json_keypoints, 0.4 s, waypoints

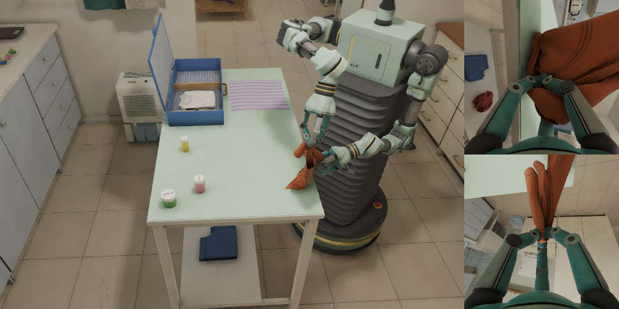R 650 93 1110, 44 12 -89, -10 99 9, 1, tips 0 -5 148, 8 7 148, -8 6 149. L 521 51 874, 82 -51 -27, 47 32 82, 3, tips 0 3 147, 0 -7 147, -15 11 149. Base. Camera 1491 516 1855, -56 -50 -66, -67 75 -1
{"right": {"points": [596.4, 78.1, 1216.6, 650.8, 82.5, 1109.3, 648.7, 102.9, 1111.0], "thumb": [0.0, -5.1, 147.5], "index": [7.6, 6.8, 147.5], "middle": [-7.5, 5.8, 148.8]}, "left": {"points": [422.8, 112.7, 906.8, 526.0, 54.9, 883.4, 515.3, 47.8, 864.8], "thumb": [0.0, 2.7, 147.5], "index": [0.3, -7.0, 147.0], "middle": [-14.5, 11.0, 148.6]}, "base": [0.0, 0.0, 0.000]}

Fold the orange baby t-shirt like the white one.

{"right": {"points": [590.2, 80.9, 1222.2, 647.7, 61.7, 1113.1, 640.9, 129.9, 1119.2], "thumb": [0.0, 27.1, 123.2], "index": [-29.0, -16.5, 111.1], "middle": [30.6, -17.9, 109.8]}, "left": {"points": [402.3, 117.4, 906.3, 516.5, 64.4, 905.4, 479.6, 40.9, 842.8], "thumb": [0.0, -28.7, 122.5], "index": [-32.3, 18.9, 108.9], "middle": [35.9, 20.6, 105.6]}, "base": [-0.2, 0.1, 0.001]}
